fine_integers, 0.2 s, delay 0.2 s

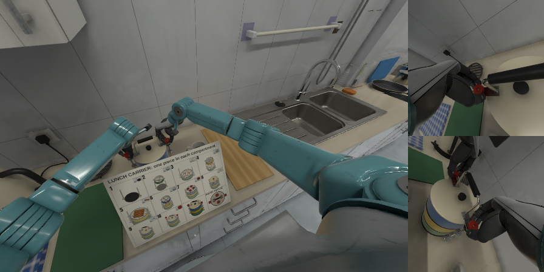R 610 -86 186, 0 0 -100, 74 68 0, 21, tips 15 29 124, 23 64 125, 6 65 125. L 599 93 186, 0 0 -100, -80 -61 0, 21, tips 15 -29 124, 23 -65 125, 6 -65 125. Base. Head -26 45. Camera 104 -37 684, 64 -31 -70, -44 -90 0
61030,-8578,18582,12657,28742,-63,2075,1514,2920,12403,2344,6444,12471,645,6546,12483,59948,9297,18554,28140,-13929,16,2112,1504,-2882,12392,2349,-6491,12460,602,-6497,12459,0,0,0,-4510,7818

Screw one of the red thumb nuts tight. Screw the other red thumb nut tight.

61031,-8451,18590,22734,21716,-79,506,1684,4465,11996,2245,5711,12295,599,5728,12192,59927,9439,18525,19333,-24753,-35,547,1554,-4229,11984,2337,-5984,12369,606,-5967,12251,7,9,3,-4494,7818
